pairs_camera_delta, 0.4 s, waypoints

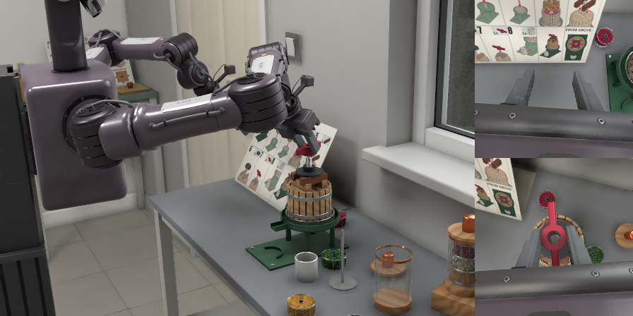R 175 -29 1608, 43 63 64, 72 19 -67, 31. L 10 -84 1819, 61 65 45, 36 28 -89, 50. Base. Camera 769, -5 -95 -32

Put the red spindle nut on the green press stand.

R: position x=+0 y=+8 z=+2 grip=-12 | L: position x=+0 y=+0 z=+0 | base forward=+0 left=+0 turn_left=+0.0
